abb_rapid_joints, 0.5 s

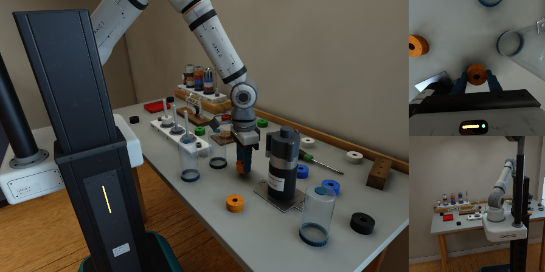R joints 130 44 107 0 29 -24, -269 -398 40, 0 0 -100, 96 -26 0, 44. Torso joints 537. Base. Camera -808 3 465, 80 -41 -44, -48 -88 -6
MoveAbsJ [129.6,43.7,107.3,0.2,28.9,-24.4], vmax, fine, tool0;
g_MoveTo 43.5;
Set_torso [537.0];
Set_base [0.0,0.0,0.0];

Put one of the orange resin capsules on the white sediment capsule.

MoveAbsJ [127.0,29.1,111.3,0.1,39.7,-21.8], vmax, fine, tool0;
g_MoveTo 39.4;
